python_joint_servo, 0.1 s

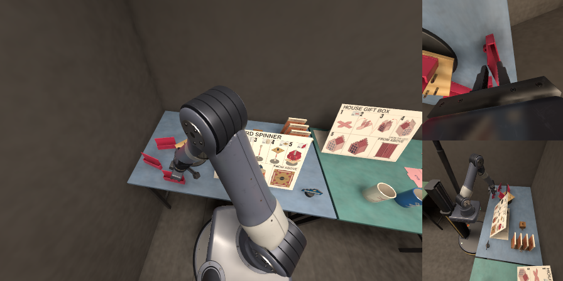R joints -55 45 104 36 17 -66, 289 392 76, 2 34 -94, -100 5 -1, 22. Torso joints 555. Base. Head 10 53. Camera 14 167 772, 60 10 -80, 17 -99 0
arm.servo_j([-0.954, 0.784, 1.808, 0.636, 0.305, -1.156])
arm.gripper.move(0.022)
torso.move(0.555)
base.move(0.000, 0.000, 0.000)
head.move(0.167, 0.922)

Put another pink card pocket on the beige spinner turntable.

arm.servo_j([-0.960, 0.819, 1.796, 0.684, 0.284, -1.201])
